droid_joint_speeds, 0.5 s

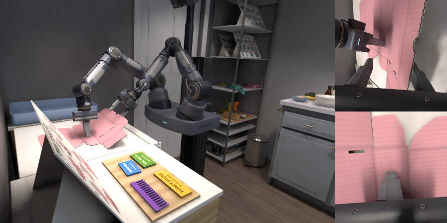R joints -2 61 11 71 -20 49 -67, 590 -55 867, 3 26 -96, 100 -4 2, 0. L joints -92 68 -53 121 37 -5 -70, 437 -54 954, 75 -3 -66, -65 3 -76, 63. Torso joints 545. Base. Camera 906 921 1271, -63 -73 -27, -77 64 5

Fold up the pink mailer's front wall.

[0.00, 0.00, 0.00, 0.00, 0.00, 0.00, 0.00, 1.00, 0.18, -0.18, -0.17, -0.32, -0.18, 0.52, -0.14, 0.72, 0.000, 0.000, 0.000, 0.000]
